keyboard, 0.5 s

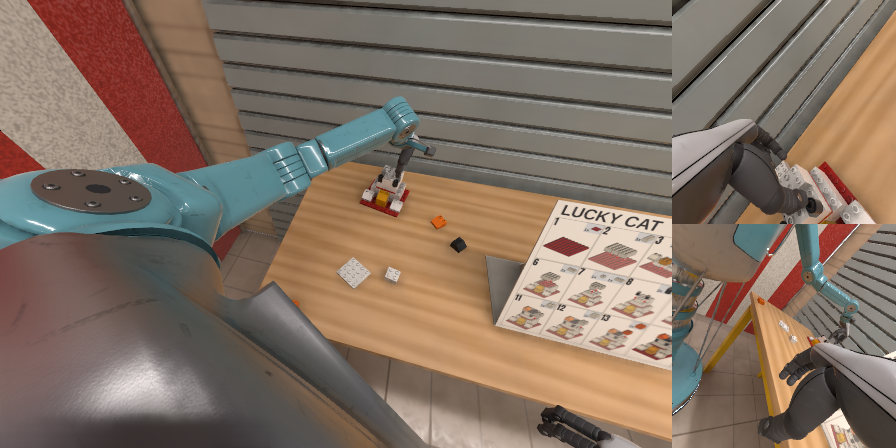R 354 506 -46, -10 98 14, -57 -17 81, 60, tips 15 10 125, 21 84 126, 4 85 125. L 197 470 580, 0 100 0, -48 0 -88, 32, tips 15 -14 124, 15 -79 125, 7 -43 74. Base. Head 45 52. Camera 586, 0 79 61, 100 0 0

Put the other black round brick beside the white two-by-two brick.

L> a1 f13 w1
